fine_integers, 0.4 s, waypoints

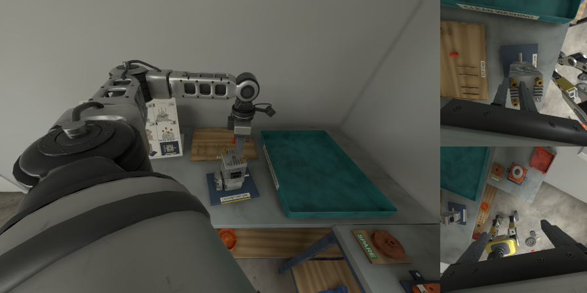R 346 -208 541, 0 0 -100, 0 -100 0, 110. L 381 337 204, 0 0 -100, -67 -74 0, 22. Base. Head 53 42. Camera 90 67 556, 45 59 -67, 80 -60 0
34599,-20830,54070,-31415,-6,-14,11000,38075,33742,20433,-29277,11369,23,2215,0,0,0,9238,7341

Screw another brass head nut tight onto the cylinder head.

34602,-20831,54069,-31416,-5,-16,11000,38112,33743,20446,-31324,-2223,29,2215,-12,0,0,9232,7339
